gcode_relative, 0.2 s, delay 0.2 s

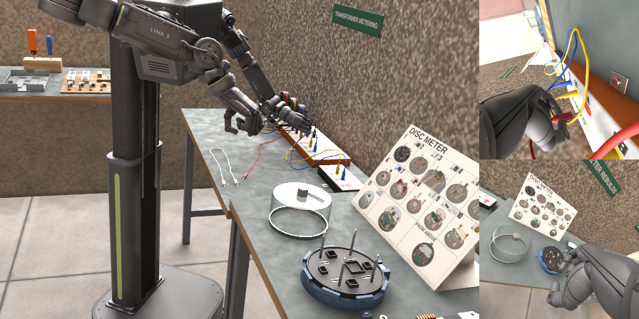R 396 -341 352, 0 0 -100, 98 17 0, 12, tips 14 22 91, 14 57 92, 5 37 62, -8 34 55, -18 33 50. L 395 524 82, 79 39 -47, -51 85 -14, 3, tips 14 -26 91, 16 -44 92, 5 -38 53, -9 -36 47, -19 -35 43. Base. Camera 717 -1281 731, -30 87 -40, 93 36 8

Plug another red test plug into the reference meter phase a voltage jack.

T1 G91 G1 X0.0 Y0.0 Z0.0 A0.0 B0.0 C0.0 S11.8
T2 G91 G1 X0.0 Y0.0 Z0.0 A0.0 B0.0 C0.0 S0.0
T2 M100 (thumb) 0.2 1.0 1.1
T2 M100 (index) -0.3 -1.3 1.0
